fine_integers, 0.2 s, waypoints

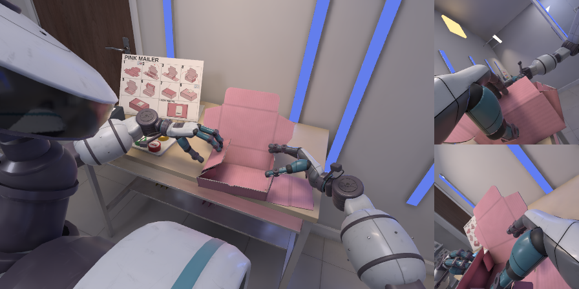R 748 -178 908, -14 97 -20, 99 15 5, 119, tips 21 -12 152, 30 126 155, 6 129 155. L 709 46 891, 11 -72 -69, -8 68 -73, 76, tips 21 -10 154, 30 -106 155, 6 -106 155. Base. Camera 43 -249 1445, 76 30 -58, 39 -92 4
74765,-17756,90775,-12116,-14698,-10461,11900,2130,-1248,15226,2977,12608,15473,587,12858,15466,70933,4582,89055,-1836,28192,-12165,7592,2130,-995,15350,2980,-10614,15452,561,-10640,15462,0,0,0

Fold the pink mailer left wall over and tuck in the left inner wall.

74545,-18152,90278,-12213,-14527,-10271,10297,2130,-248,15326,2978,11808,15473,587,11858,15466,70959,4531,88956,-1846,28228,-12118,7494,2144,-978,15350,2982,-10590,15452,558,-10528,15479,2,-3,-1
